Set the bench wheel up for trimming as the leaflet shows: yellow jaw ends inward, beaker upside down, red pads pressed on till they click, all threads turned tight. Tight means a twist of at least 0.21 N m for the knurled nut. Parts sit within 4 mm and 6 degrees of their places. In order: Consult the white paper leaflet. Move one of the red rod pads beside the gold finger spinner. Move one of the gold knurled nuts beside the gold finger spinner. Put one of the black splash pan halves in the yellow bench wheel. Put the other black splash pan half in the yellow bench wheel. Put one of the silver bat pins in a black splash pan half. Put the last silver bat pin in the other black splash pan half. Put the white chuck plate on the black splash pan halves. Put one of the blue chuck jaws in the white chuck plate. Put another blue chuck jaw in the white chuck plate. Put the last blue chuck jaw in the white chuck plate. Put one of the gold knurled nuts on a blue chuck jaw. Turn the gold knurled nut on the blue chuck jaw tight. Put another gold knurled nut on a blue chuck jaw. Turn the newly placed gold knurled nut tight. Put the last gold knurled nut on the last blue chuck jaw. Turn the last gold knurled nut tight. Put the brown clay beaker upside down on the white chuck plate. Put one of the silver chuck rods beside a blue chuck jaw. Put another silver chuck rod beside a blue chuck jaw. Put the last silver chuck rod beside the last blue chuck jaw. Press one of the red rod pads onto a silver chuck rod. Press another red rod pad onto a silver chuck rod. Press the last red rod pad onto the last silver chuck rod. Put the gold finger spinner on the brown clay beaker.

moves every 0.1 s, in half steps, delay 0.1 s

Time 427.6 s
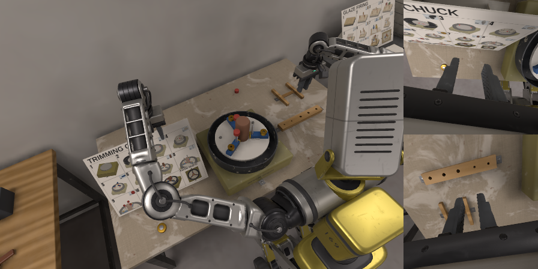C552 R588667427500600500410500457022e653629402 L439642355500600500596500527038e457619293

B536500500
B539500500
B530500500
B514500500
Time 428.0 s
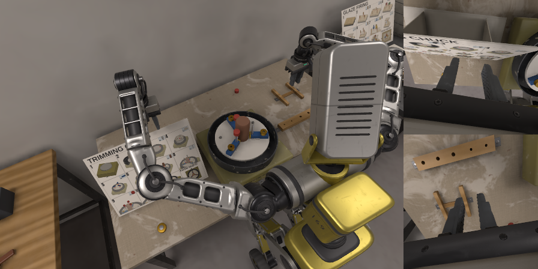C552 R581668441500600500410500457022e647629415 L433643369500600500596500527038e451619307

hold
hold
hold
hold
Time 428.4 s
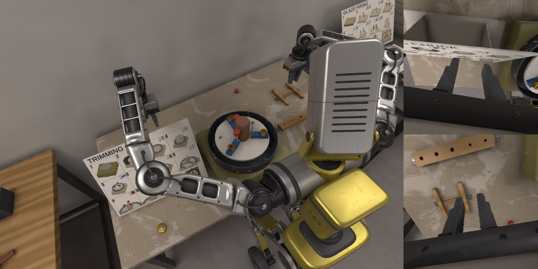C552 R581667441500600500410500457022e646629416 L433642369500600500596500527038e451619307

hold
R480514515494528499524 L498528466508502503520e489522443
R460530531487556496500 L496560432517502504500e480558392
R446536537483568496500 L496576416521502503500e481592379
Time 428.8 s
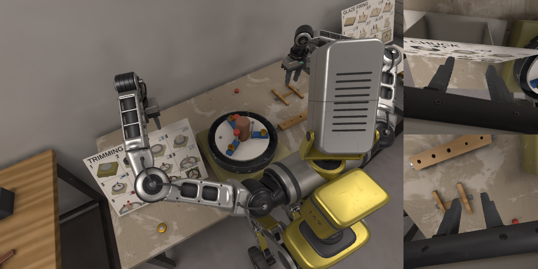C552 R577670444501600495403500476046e641629418 L432648362498600506596500526058e448625296

R446536539484568498500 L498574420521504505500e490612390
R448536539484568502500 L500570421521504505500
R446536539486568504500 L498570420521502503500
R444536539487570506500 L498572420521502503500
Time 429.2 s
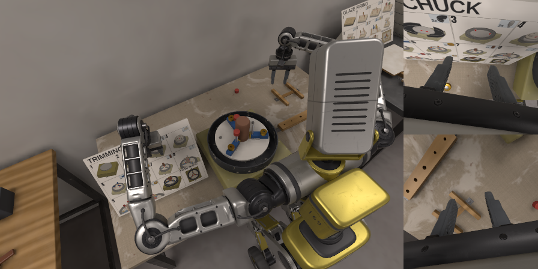C552 R566678453496599483403500526046e628632422 L432664345495598522597500524058e449650275

R444536539485568506500 L498572420521504505500e550612419
R445534541487568510500 L498572420521504503500e570594413
R443534543489568511500 L498570418519502504500e585572409
R443534543490568513500 L498568418521502503500e598558413
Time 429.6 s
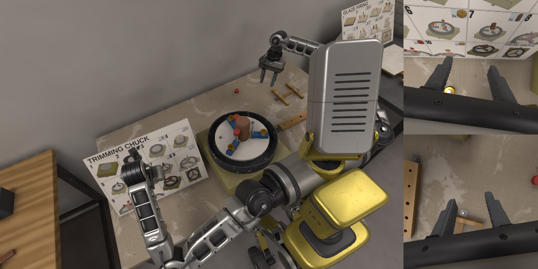C552 R554685461480596479428500570046e618638424 L431679328492593537598500522058e463671256

R443536543490568513500 L498570418521502503500e607550422
R443534545494568515500 L498570418521504505500e608554442
R443534547496568517500 L498570420519504506500e600560465
R444534549498568516500 L499570426519502504500e593560482
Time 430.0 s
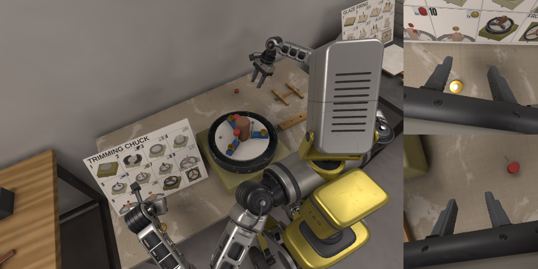C552 R542693471462592488470500596046e612644424 L431694310489586551598500520058e485683243

R444532551498568516500 L500572437518502502500e581542488
R448530549500566516500 L499572462e562478464
R452530548504562516500 L500572482502502502500e540424449
R452530548506562515500 L501550492e520436465
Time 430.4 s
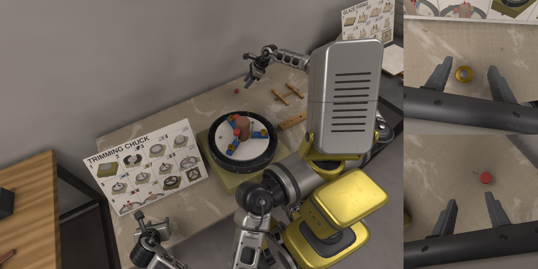C552 R531700481451587509518501598046e608648424 L431709301489581558598500518058e499680237

R450532549508564515500 L500522496e506472487
R459538541508554513500
R473548528505536509500
R488538516505520505500
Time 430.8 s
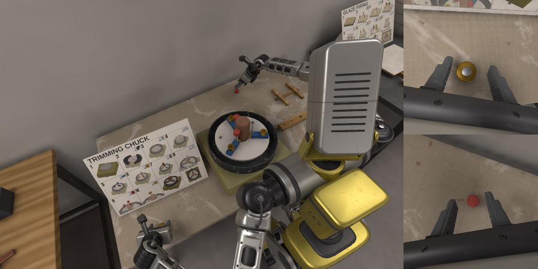C552 R523708490451582531554500584046e601651423 L431712301489581558598500518058e500677235

hold
hold
R500500500
hold
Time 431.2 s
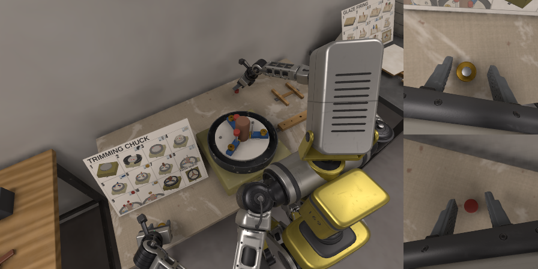C552 R522710490451581533557500583046e600652423 L431712301489581558598500518058e500677235

R498516498
R496536497
R496540497
R498526498
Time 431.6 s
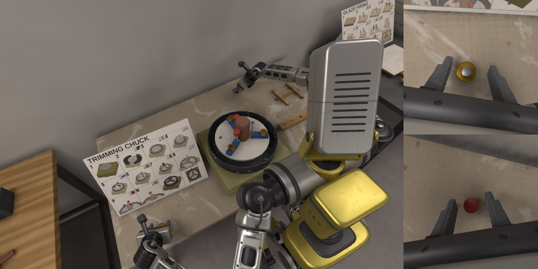C552 R522716490451581533556500583046e599656423 L431712301489581558598500518058e500677235

R500510498
hold
hold
R500498502500500500460
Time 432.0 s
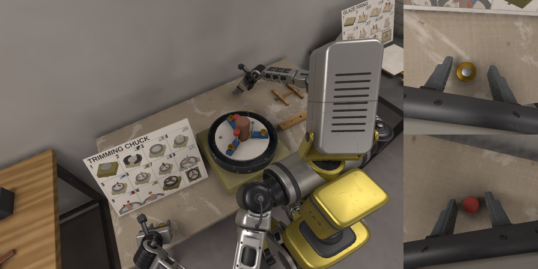C552 R522717490451581533556500583046e599656423 L431712301489581558598500518058e500677235

R500500502500500500460
R500500500500500500490
R500500498500500500490
R500500498500500500490
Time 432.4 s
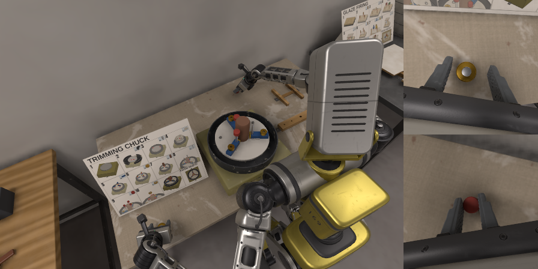C552 R522717490451581533556500583025e599656423 L431712301489581558598500518058e500677235

R503486477500496500500
R508466449500492500500
R511452424500490500500e564428510
R511450412498488498500
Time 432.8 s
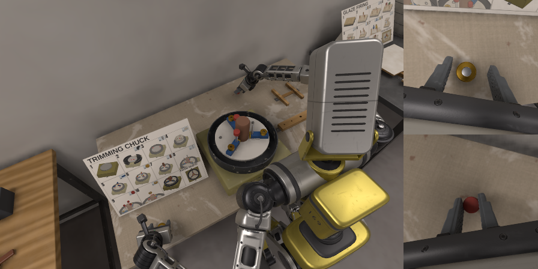C552 R523711480450580532553499585025e608647424 L431711301489581558598500518058e500677235

R512448406498488498500
R512446406498488500500
R512444406498486500500
R512444406498486498500
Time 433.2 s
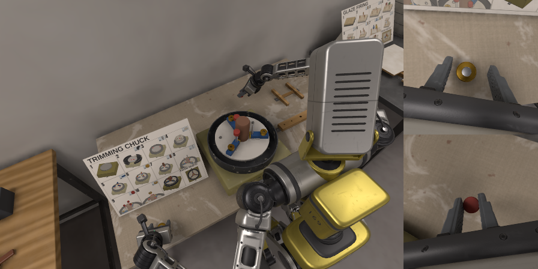C552 R525700460447581527545500590025e619634423 L431712301489581558598500518058e500677235

R512444406498486498500e536450483
R512444406500488500500e534450480
R512444406500488500500e532456480
R512444406500486500500e528458478
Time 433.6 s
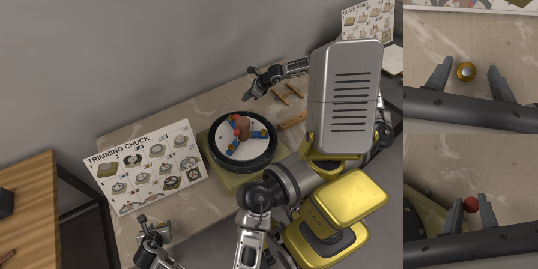C552 R528688440445581522536499593025e627623419 L431712301489581558598500518058e500677235

R510444406498486500500
R510444406498486498500
R510444406500486498500
R512442406500488500500
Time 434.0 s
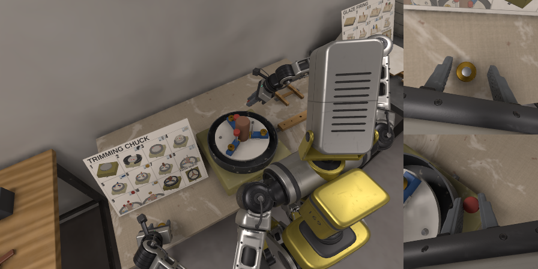C552 R531676421443581516527500596025e632616414 L431712301489581558598500518058e500677235

R512444406498488500500
R510444406498486500500e511466474
R510444406500486498500
R512444406500486498500
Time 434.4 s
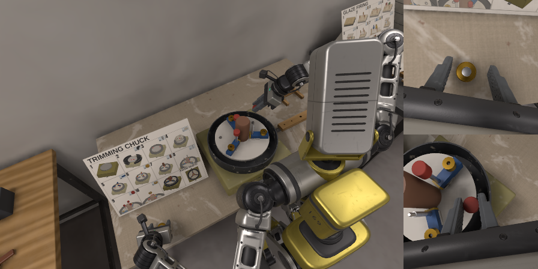C552 R533664400442581511518500598025e635608409 L431712301489581558598500518058e500677235

R513444408500488500500
R513444408498488500500
R510454420498488500500
R505476457e500482484
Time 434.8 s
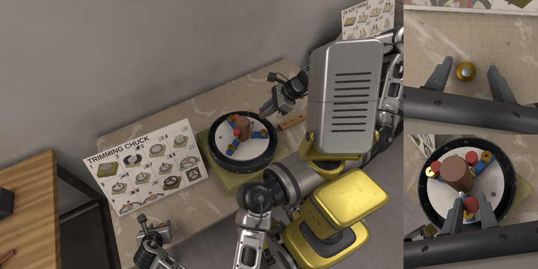C552 R536653382441581506509500600025e636602404 L431712301489581558598500518058e500677235

R500492488e499492492
hold
hold
R478504503
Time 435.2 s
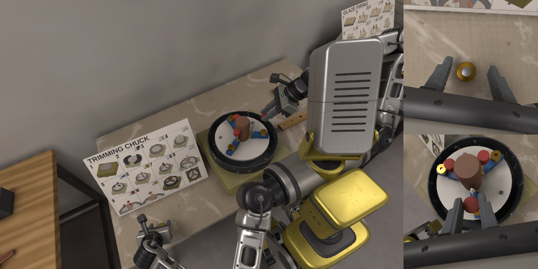C552 R536652380441581505508500600025e636601403 L431712301489581558598500518058e500677235

R460510505
R460518505
R472522503
R484528502
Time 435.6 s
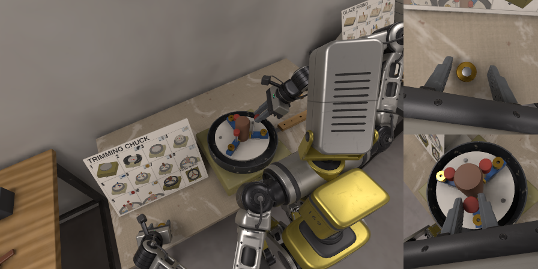C552 R529655381442581505508500600025e628600404 L431712301489581558598500518058e500677235

R490530501
R492526501
R494518501
R496512499
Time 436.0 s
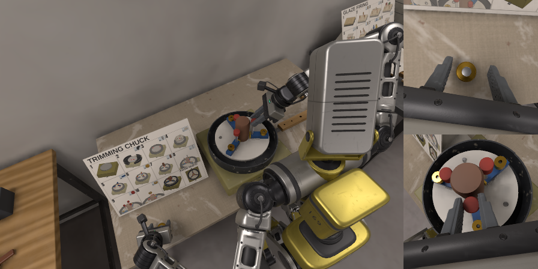C552 R527660381441581505508500600025e625601405 L431712301489581558598500518058e500677235

R498510500
R500510500
R500508500
R500504500
